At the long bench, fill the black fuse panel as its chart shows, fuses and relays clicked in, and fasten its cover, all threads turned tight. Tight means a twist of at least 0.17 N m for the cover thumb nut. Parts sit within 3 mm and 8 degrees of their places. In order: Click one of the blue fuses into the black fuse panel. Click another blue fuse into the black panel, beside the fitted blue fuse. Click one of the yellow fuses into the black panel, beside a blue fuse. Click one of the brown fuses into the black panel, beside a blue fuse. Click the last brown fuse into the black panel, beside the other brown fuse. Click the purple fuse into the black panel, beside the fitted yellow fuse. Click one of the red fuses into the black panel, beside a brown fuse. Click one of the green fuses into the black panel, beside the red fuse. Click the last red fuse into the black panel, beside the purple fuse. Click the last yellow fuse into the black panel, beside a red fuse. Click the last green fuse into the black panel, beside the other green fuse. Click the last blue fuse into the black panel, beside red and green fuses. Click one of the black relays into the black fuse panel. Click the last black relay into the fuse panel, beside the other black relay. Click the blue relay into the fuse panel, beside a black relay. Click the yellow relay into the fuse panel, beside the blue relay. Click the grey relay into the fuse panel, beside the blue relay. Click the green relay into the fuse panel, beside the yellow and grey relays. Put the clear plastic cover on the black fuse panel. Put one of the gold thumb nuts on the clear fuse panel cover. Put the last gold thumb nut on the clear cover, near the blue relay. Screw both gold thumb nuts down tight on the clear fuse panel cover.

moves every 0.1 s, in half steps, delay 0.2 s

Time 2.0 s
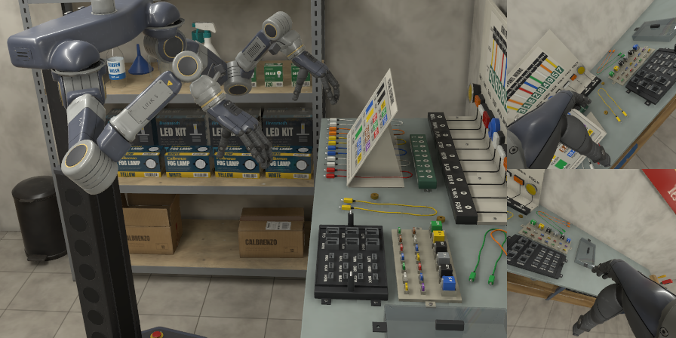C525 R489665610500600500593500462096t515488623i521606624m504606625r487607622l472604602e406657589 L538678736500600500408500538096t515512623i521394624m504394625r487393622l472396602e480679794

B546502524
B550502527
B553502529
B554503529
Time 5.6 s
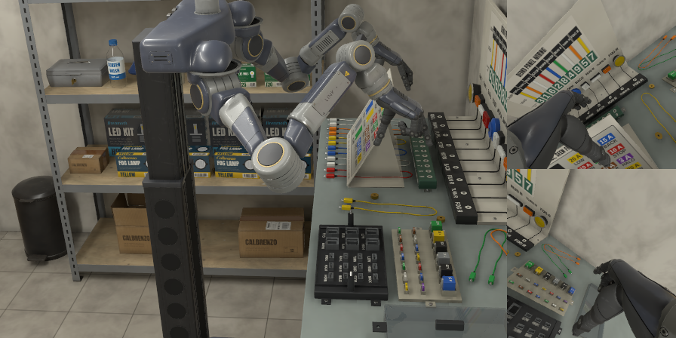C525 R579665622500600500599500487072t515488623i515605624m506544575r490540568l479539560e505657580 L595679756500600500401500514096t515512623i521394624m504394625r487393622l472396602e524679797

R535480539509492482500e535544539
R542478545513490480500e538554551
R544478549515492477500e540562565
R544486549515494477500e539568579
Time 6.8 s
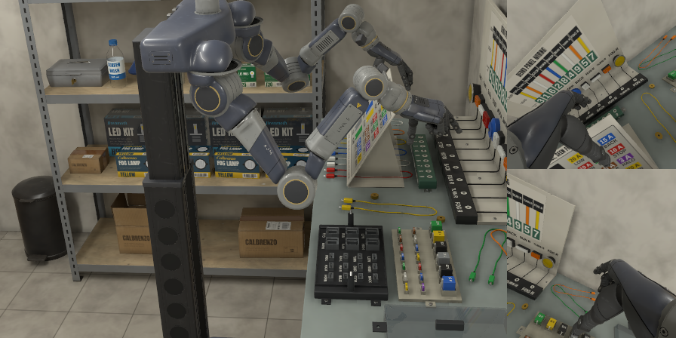C525 R603675645528593524596475486072t515488623i515605624m506544574r490540567l479539560e517693625 L595679756499600500401500514096t515512623i521394624m504394625r487393622l472396602e524679797

R466630495485508521500e440540562
R458622489483506523500e442532548
R453608486481504521500e445524536
R453590484483502519500e453518526
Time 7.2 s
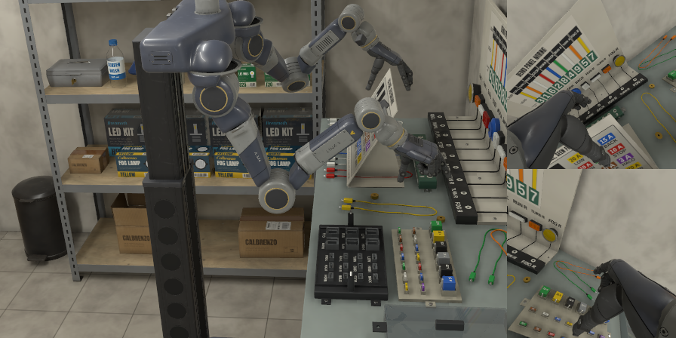C525 R597703645514598514598488481072t515488623i515605624m506544574r490540567l479539560e505704642 L595679756499600500401500514096t515512623i521394624m504394625r487393622l472396602e524679797

R459570483484502515500e463512517
R469548485488502510500e474508509
R482526491492500506500e488504504
hold
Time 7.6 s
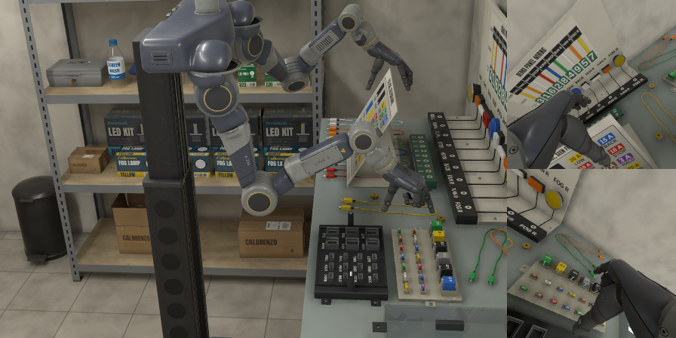C525 R589721641503600503598498480072t515488623i515605624m506544574r490540567l479539560e494708648 L595679756500600500401500514096t515512623i521394624m504394625r487393622l472396602e524679797

hold
R498498500
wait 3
R496498498
hold
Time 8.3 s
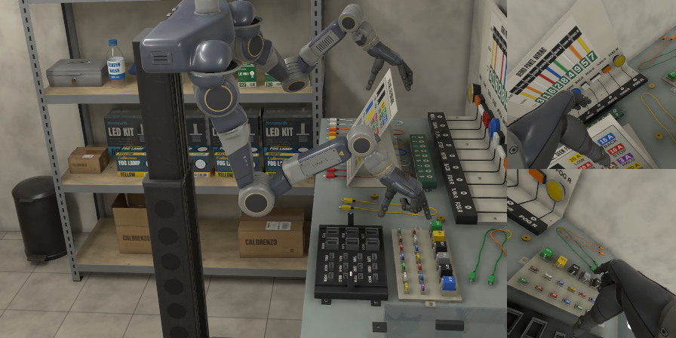C525 R586724640500600500598500480072t515488623i515605624m506544574r490540567l479539560e492709648 L595679756500600500401500514096t515512623i521394624m504394625r487393622l472396602e524679797

R496498498
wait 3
R498506498t500508501i500487501
R498514498t500512501i500483501
R498522498t500512501i500485501
R498526498t500513500i500487500
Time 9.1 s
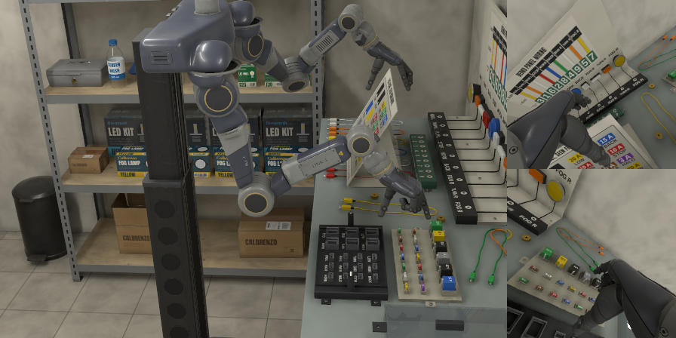C525 R586724640500600500598500480069t515489623i515603625m506544574r490540567l479539560e491709648 L595679756500600500401500514096t515512623i521394624m504394625r487393622l472396602e524679797

R498530500t500513500i500486500
R498532500t500513500i500488500
R496530498t500512500i500488500
R496524498t500511500i500489500
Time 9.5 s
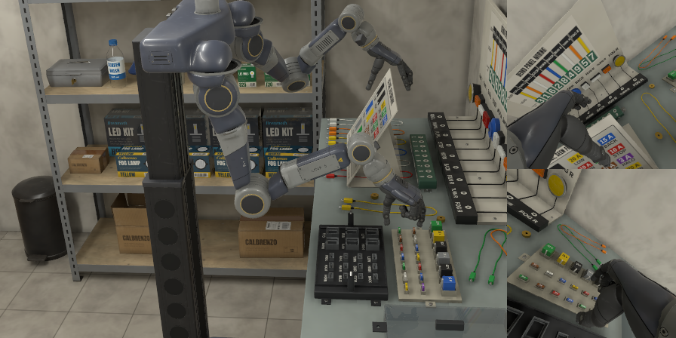C525 R586729640500600500598500480046t515504624i515585625m506544574r490540567l479539560e489710648 L595679756500600500401500514096t515512623i521394624m504394625r487393622l472396602e524679797

R498516498t500510500i500489500
R498510500t500509500i500490500
R498506500t500510500i500495500
Rt500510500i500496500
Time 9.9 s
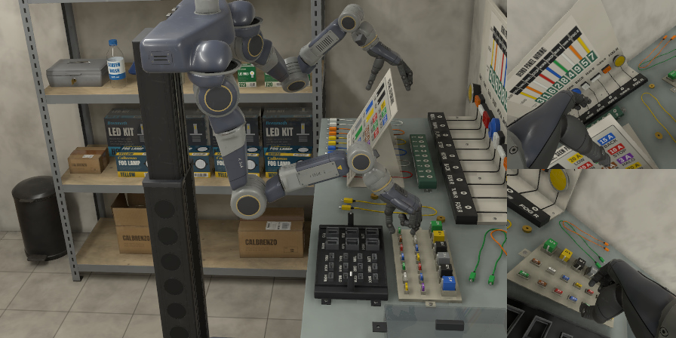C525 R586736640500600500598500480021t515520624i516568625m506544574r490540567l479539560e487710648 L595679756500600500401500514096t515512623i521394624m504394625r487393622l472396602e524679797

Rt500510498i501489497m500500499r500501498l500500499
R498498498t500502500i500499500m500499500r500501499l500501500
R498500498t501507498i501492498m500500499
R498512498t500499501i499505502m500500501l500500501
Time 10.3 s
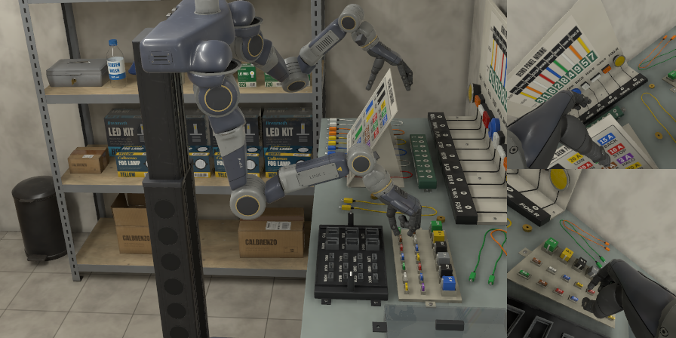C525 R586736640500600500598500480006t515531624i516560625m506544574r490540566l479539559e486710648 L595679756500600500401500514096t515512623i521394624m504394625r487393622l472396602e524679797

R498526498t501508498i501493498m500500499r500500499l500500499
R498544498t499498501i499505501m500500501r500499500l500499500
R498558498
R498556498r500500501
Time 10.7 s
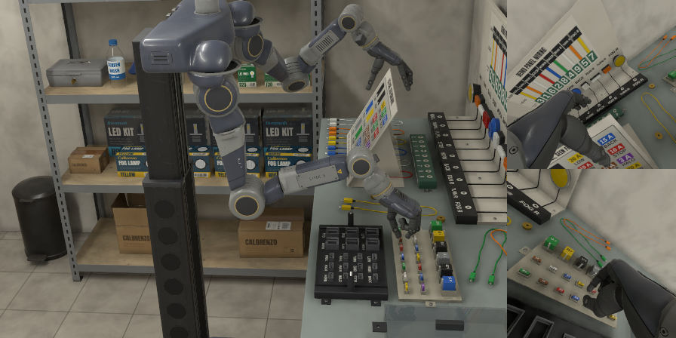C525 R586738640500600500598500480002t516534624i516557625m506544574r490541566l479539560e485711647 L595679756500600500401500514096t515512623i521394624m504394625r487393622l472396602e524679797

R498546498
R498530500t500499500
R496516500
R498506500
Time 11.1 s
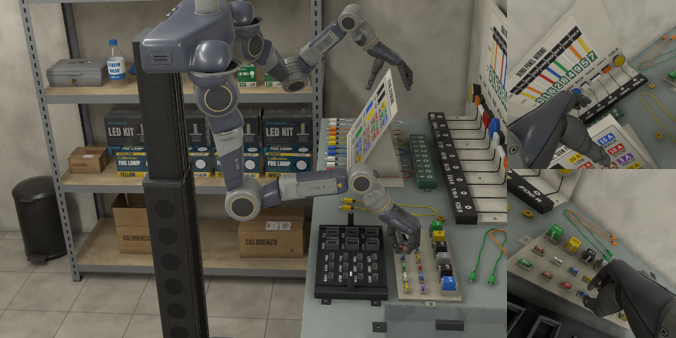C525 R586751640500600500598500480004t515533624i516560625m506544575r490540566l479539560e483711647 L595679756500600500401500514096t515512623i521394624m504394625r487393622l472396602e524679797

hold
R498498498
hold
Rt500504500i500497500
Ri500496500
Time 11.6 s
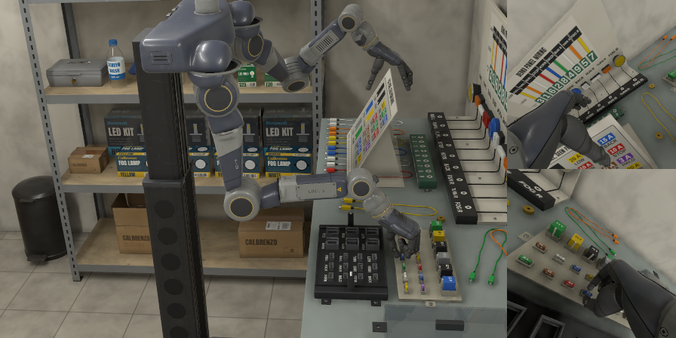C525 R586753640500600500598500480005t515532624i516560625m506544575r490540566l479539560e482711647 L595679756500600500401500514096t515512623i521394624m504394625r487393622l472396602e524679797

Rt500504500
Rt500504500i500496500
Rt500504500i501496500
Rt500504500i501496500
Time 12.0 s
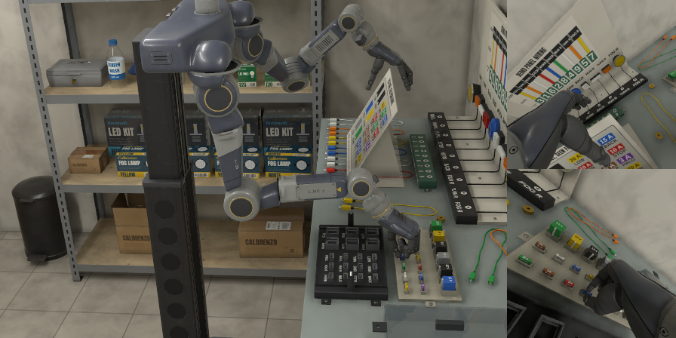C525 R586753640500600500598500480000t515536624i516557625m506544575r490540566l479539560e482711647 L595679756500600500401500514096t515512623i521394624m504394625r487393622l472396602e524679797

Rt500503499i500497499
Rt501511496i502489495m500500497r500500498l500501498
Rt502519492i503481491r500500497l501500497
Rt503521491i504479490m500500497
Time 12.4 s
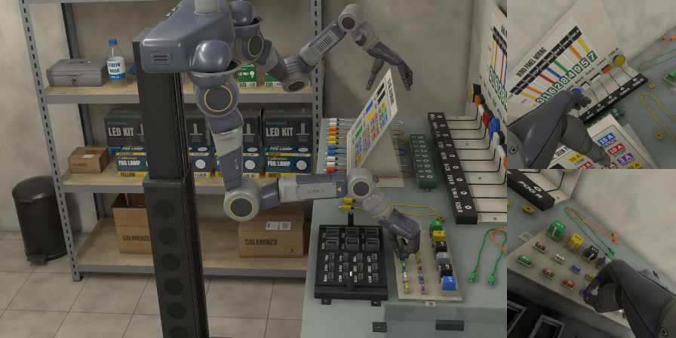C525 R586753640500600500598500480000t515538624i516555626m506544575r490540566l479539560e482711647 L595679756500600500401500514096t515512623i521394624m504394625r487393622l472396602e524679797

Rm500500497r500500497l501501497
Rm500500497r500500497l501501497
Rm500500497
Rm500500497r500500497l500500498
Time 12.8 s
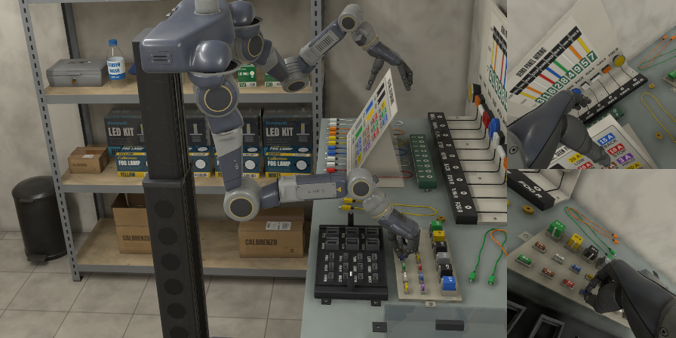C525 R586753640500600500598500480000t515540624i518554625m506544570r491540562l479540556e482711647 L595679756500600500401500514096t515512623i521394624m504394625r487393622l472396602e524679797

hold
Rm500500497r499500497l500500498
R498498498
R498492498t505520491m500500497r500501498l500501498
R498482498
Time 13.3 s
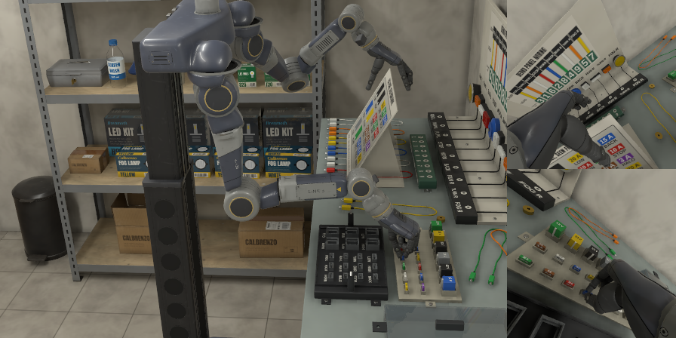C525 R586753640500600500598500480000t514540624i517554625m506544567r491540559l479540553e482711647 L595679756500600500401500514096t515512623i521394624m504394625r487393622l472396602e524679797

R496466498500502498500
R488454500500502496500m500501498r499501499l500501499
R460458503
R428472503500500498500
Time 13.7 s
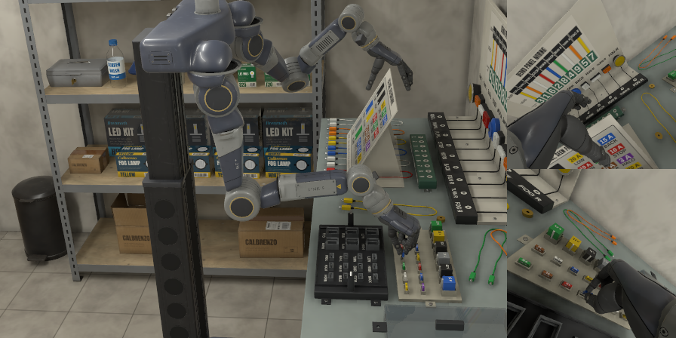C525 R586749640501600500598499480000t514540623i517554625m506544564r491541557l479541551e483711647 L595679756499600500401500514096t515512623i521394624m504394625r487393622l472396602e524679797

R406486503500502496500r500502499
R394494504500502496500
R388498504500502498500
R390500504500502498500
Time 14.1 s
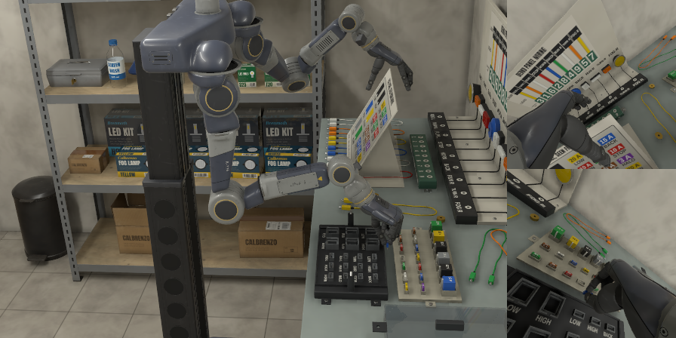C525 R576743640503600499598497479000t514540623i517554625m506545563r490541556l478542551e469712645 L595679756499600500401499514096t515512623i521394624m504394625r487393622l472396602e524679797

R400502505500502498500
R412504505500502498500
R434514502500502498500
R456522502500500498500t506520492
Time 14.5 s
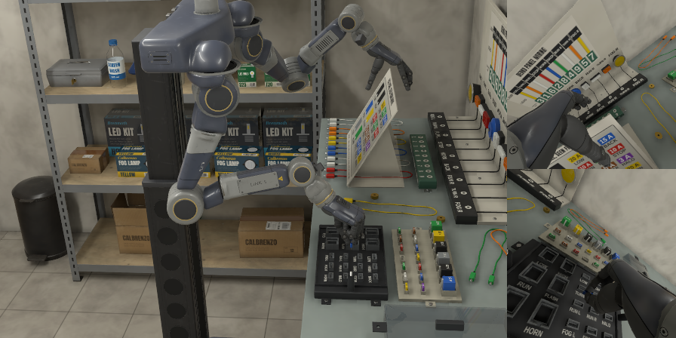C525 R550743642506600499597494477000t514540623i517554625m506545563r490543556l478542551e444707640 L595679756499600500401500514096t515512623i521394624m504394625r487393622l472396602e524679797

R476522501500500498500
R492516498
R498508498
hold
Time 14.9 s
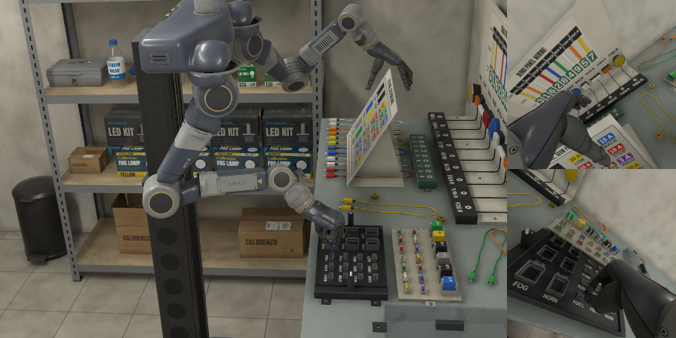C525 R540746642508600498597492477000t515540624i517554625m506545563r490543556l478542551e432701637 L595679756500600500401500514096t515512623i521394624m504394625r487393622l472396602e524679797

R498500500
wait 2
R498500500
R498502500
R498506500t506521491i503481491e504500492
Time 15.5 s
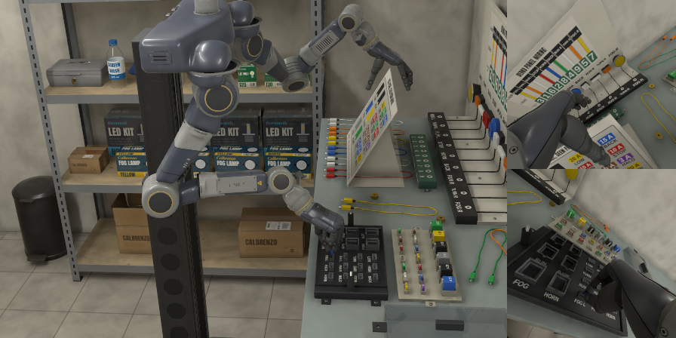C525 R540748642508600498597492477000t515540624i517554625m506545563r490543556l478542551e432701637 L595679756500600500401500514096t515512623i521394624m504394625r487393622l472396602e524679797

R498508500
R496510498
R496514498
R496516498
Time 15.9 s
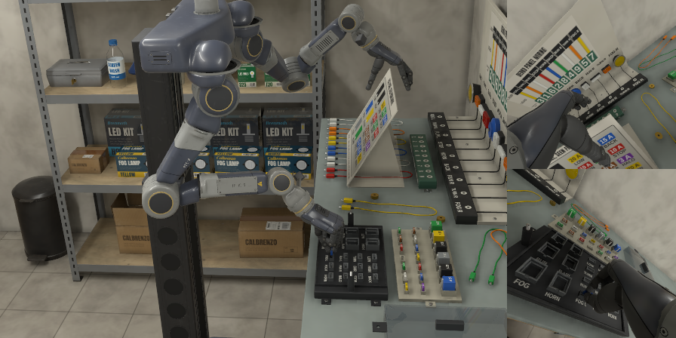C525 R540749643508600498597492477000t515540624i517554625m506545563r490543556l478542551e432701636 L595679756500600500401500514096t515512623i521394624m504394625r487393622l472396602e524679797

R494520498
hold
Rt507520491i503480491
hold
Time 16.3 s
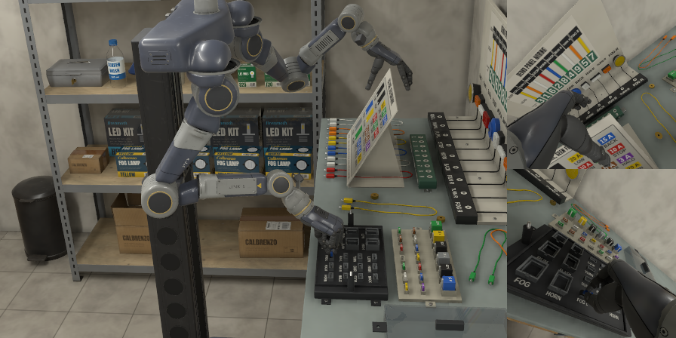C525 R539750643509600499597491477000t515540623i518554625m506545563r490543556l478542551e432701636 L595679757500600500401500514096t515512623i521394624m504394625r487393622l472396602e524679797

hold
R496506498t506515494i503485494
R498502498500500500500t502505498i501495498
R498496498t500499500i500501500
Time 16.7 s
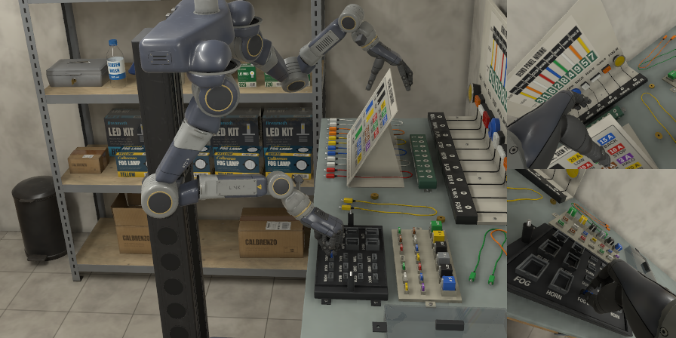C525 R539751642508600499597491477000t515540623i516554625m506545562r490543556l478542551e432701637 L595679756499600500401500514096t515512623i521394624m504394625r487393622l472396602e524679797

R498490498t500498500i499502500
R500480498t500497500i499503500
R506474496t500497500i499503500
R524476487500500502500t500497500m500500502r500499502l500499501
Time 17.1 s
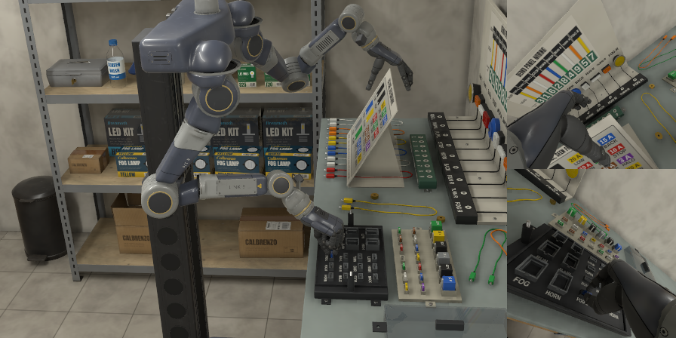C525 R539750642508600498597492477000t515538624i516556625m506545562r490543556l478542551e432701637 L595679756499600500401500514096t515512623i521394624m504394625r487393622l472396602e524679797

R545482476500498504500t500497501i499503500m500499505r500498504l500499503
R567490468t500497501m500497506r500497505l500498506
R581496459502498502500i500502500m500499507r500499506
R586500455502498504500m500500504l500499502
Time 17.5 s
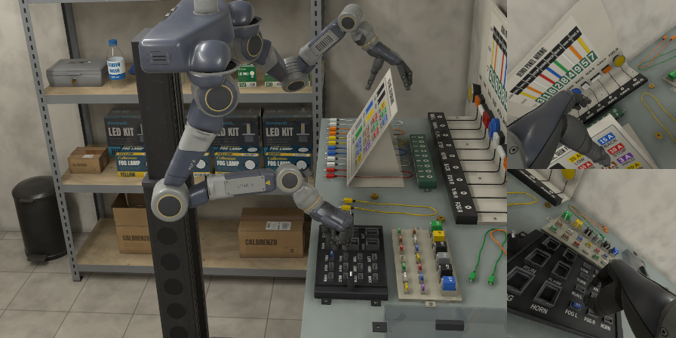C525 R547745639507600499597493478003t515534624i516560625m506544566r490542558l478541552e438704638 L595679756500600500401500514096t515512623i521394624m504394625r487393622l472396602e524679797

R588500455m500500503r500500504l501500502
R588498455500500502500t500499500m500500502r500500502
R588498453498500502500m500500502r500500502
R590498455500498502500m500500502r500500502l500500502
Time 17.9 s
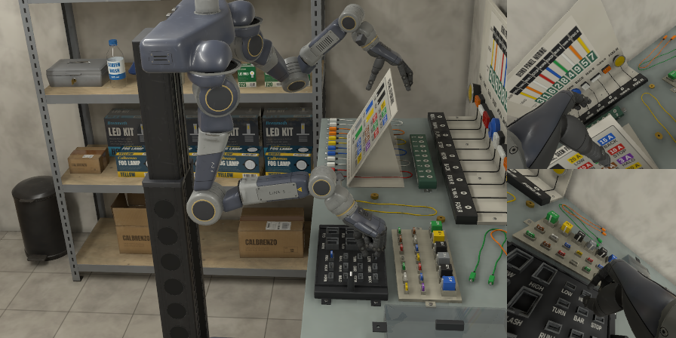C525 R566745629504600500598496479004t515533624i516561625m507543571r490541564l478539557e460711644 L595679756500600500401500514096t515512623i521394624m504394625r487393622l472396602e524679797

R588500455500498502500m500500502
R577506459m500501502
R561516466500500502500
R535530479
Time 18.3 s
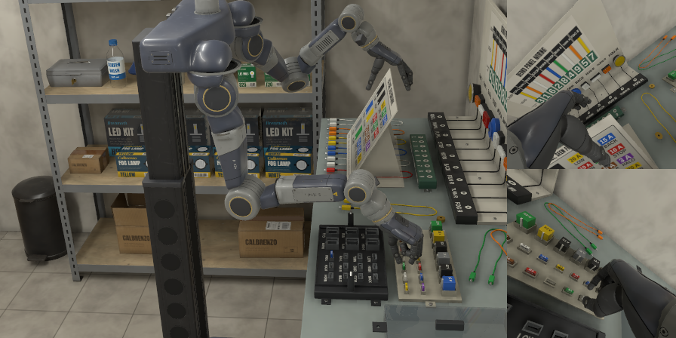C525 R586745620501600500598499480005t515532624i516561625m507543573r490540566l478539559e485711647 L595679756500600500401500514096t515512623i521394624m504394625r487393622l472396602e524679797

R514536492498500500500
R500530498
R496516500
R496506500500500500500
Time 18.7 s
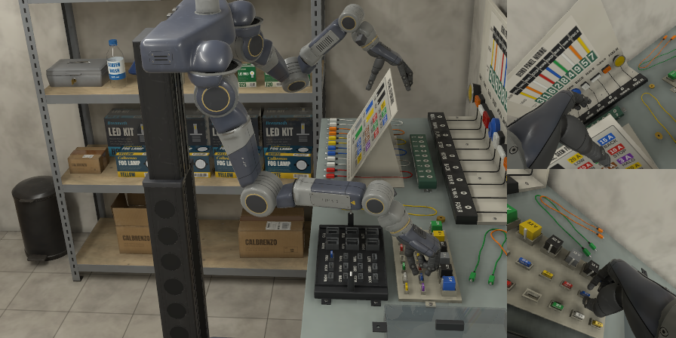C525 R593751616500600500598500480006t515532624i516561625m507544574r490540566l478539559e495708647 L595679756500600500401500514096t515512623i521394624m504394625r487393622l472396602e524679797

hold
hold
hold
Rt500504500i500496500
Rt500505500
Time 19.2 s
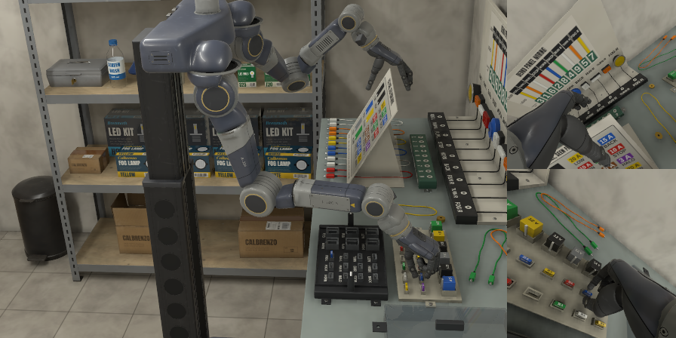C525 R593753616500600500598500480006t515532624i516561625m507544574r490540566l478539559e495708647 L595679756499600500401500514096t515512623i521394624m504394625r487393622l472396602e524679797

R498500498t500505500i500495500
Rt500505500i500495500
Rt500505500i500495500
Rt500505500i501495500
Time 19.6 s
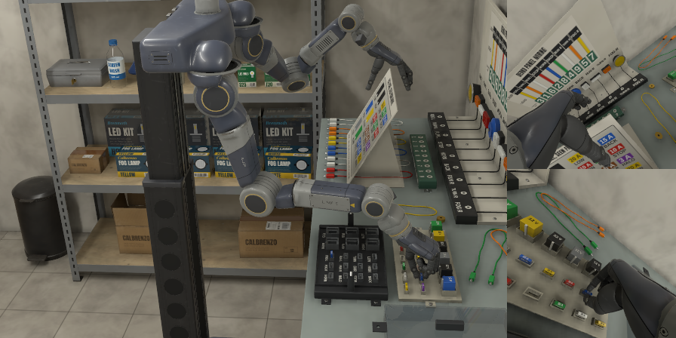C525 R593753616500600500598500480000t515536624i516558625m507544574r490540566l478539559e495708647 L595679756500600500401500514096t515512623i521394624m504394625r487393622l472396602e524679797

Rt501505498i501494498r500500499
Rt502513495i503486494m500500497r500500497l501500498
Rt503521490i504479489
Rt503522490i504479489m500500497r500500497l501500497
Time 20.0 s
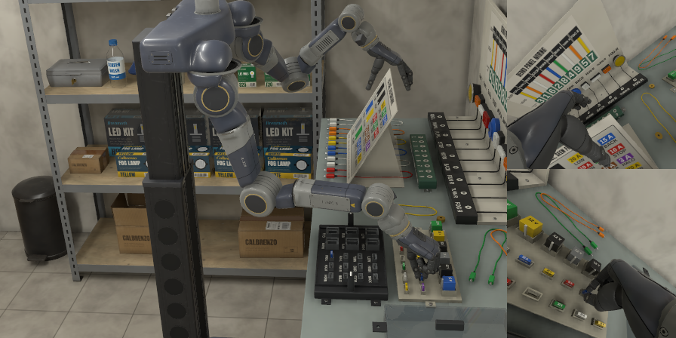C525 R593753616500600500598500480000t515539625i516555626m507544574r490540566l478539559e495708647 L595679756500600500401500514096t515512623i521394624m504394625r487393622l472396602e524679797

R498498500t502522491i503478490m500500497r500500497
Ri504478490m500500497r500500497l500500498
Rm500500497r500500497l500500498
Rt503521491m500500497r500500497l500501498
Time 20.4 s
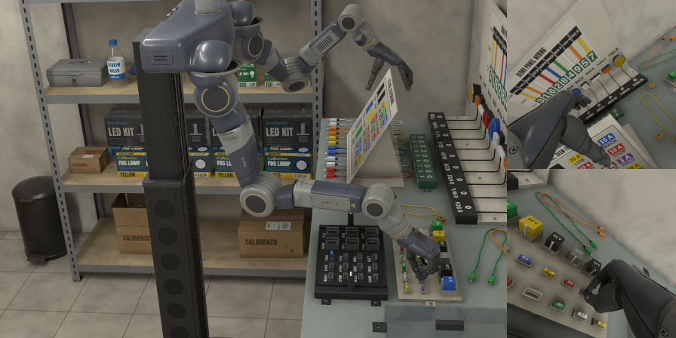C525 R593753616500600500598500480000t515540624i517554625m507544570r490540562l479539556e495708647 L595679756499600500401500514096t515512623i521394624m504394625r487393622l472396602e524679797

hold
Rm500500497r500501497l500501498
hold
R498492498m500500497l500501498
R498482498
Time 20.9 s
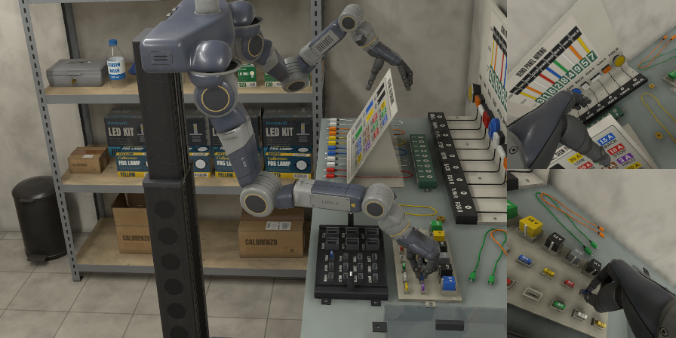C525 R593753616500600500598500480000t515540624i516554625m507544566r490541558l479541553e495708647 L595679756500600500401500514096t515512623i521394624m504394625r487393622l472396602e524679797

R496466500500500498500m500501498r499501499
R490454502500500496500
R462458509500502496500
R433470516m500500499r500501499
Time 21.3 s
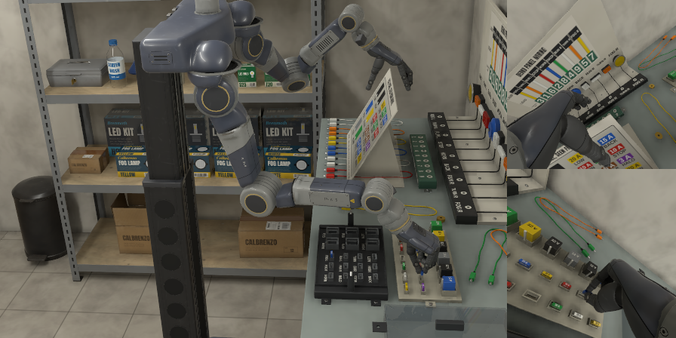C525 R593748616501600500598499480000t515540624i516554625m507545564r490542557l478541551e495708647 L595679756499600500401500514096t515512623i521394624m504394625r487393622l472396602e524679797

R411486521500502498500
R399496526
R393500528500502498500
R393500528500502496500
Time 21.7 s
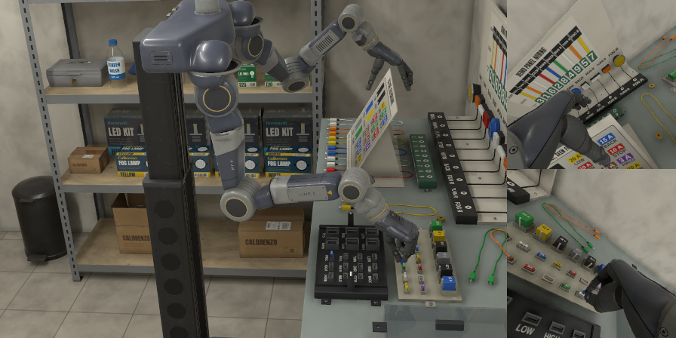C525 R578743620503600499598497479000t515540624i516554625m507545563r490542556l478541551e482711647 L595679756499600500401499514096t515512623i521394624m504394625r487393622l472396602e524679797

R395502528
R397502526500500498500
R405500523500500498500
R415502521500502498500e403458479
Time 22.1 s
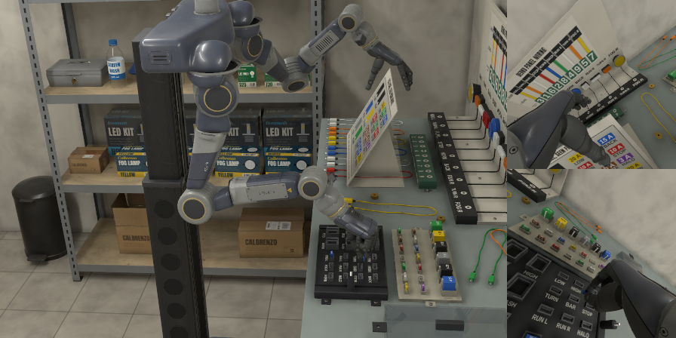C525 R555743626506600499597494478000t515540624i516554625m507545563r490543556l478541551e455710644 L595679756499600500401500514096t515512623i521394624m504394625r487393622l472396602e524679797

R437512516e427464483
R458524511500500498500
R480522505
R492516500
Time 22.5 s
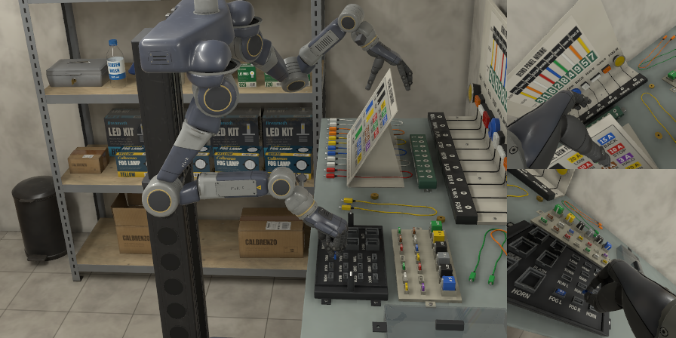C525 R539745630507600498597492477000t515540624i516554625m507545563r490543556l478541551e433702640 L594679756500600500401500514096t515512623i521394624m504394625r487393622l472396602e524679797

R498508500
hold
hold
hold
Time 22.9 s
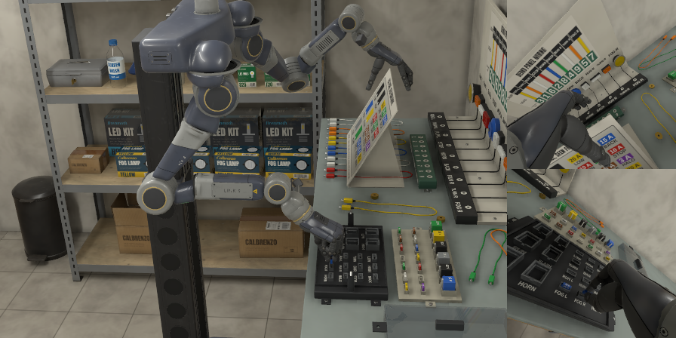C525 R538748631508600498597492477000t515540624i516554625m507545563r490543556l478541551e430700639 L595679756499600500401499514096t515512623i521394624m504394625r487393622l472396602e524679797

R498502498500504500500
R496504498500506500500
R496506500
R496508500
R496510498
